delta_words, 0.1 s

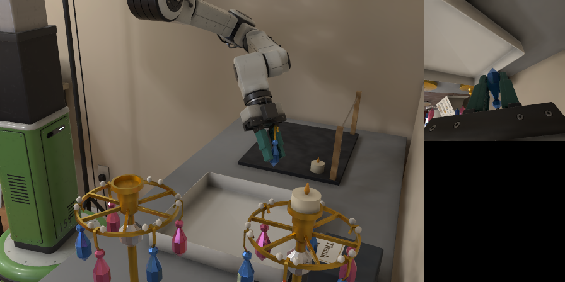R 154 424 924, 26 78 -57, 92 -1 40, 23. Base. Camera 1367, 1 39 92, 100 -1 0

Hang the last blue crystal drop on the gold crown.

R left 38 up 5 near 44 cw 8 close 6 B500500500
